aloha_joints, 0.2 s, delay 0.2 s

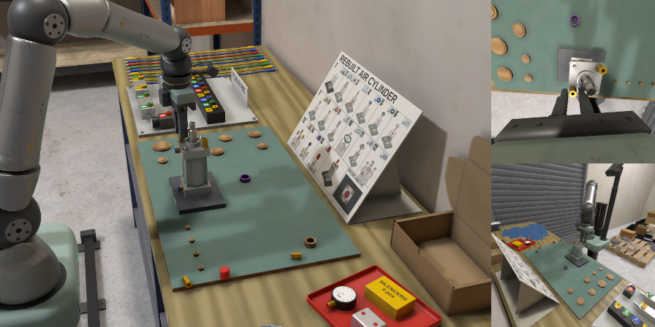R joints -23 14 14 103 -4 63 30, 423 269 1047, 0 0 -100, 16 -99 0, 20. Torso joints 488. Base. Camera 244 -1004 1667, 23 84 -49, 96 -26 -1
[-0.402, 0.250, 0.248, 1.794, -0.068, 1.102, 0.515, 0.18, 0.488, 0.000, 0.000, 0.000]

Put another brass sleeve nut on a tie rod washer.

[-0.353, 0.120, 0.255, 1.931, -0.056, 1.024, 0.322, 0.18, 0.488, 0.000, 0.000, 0.000]
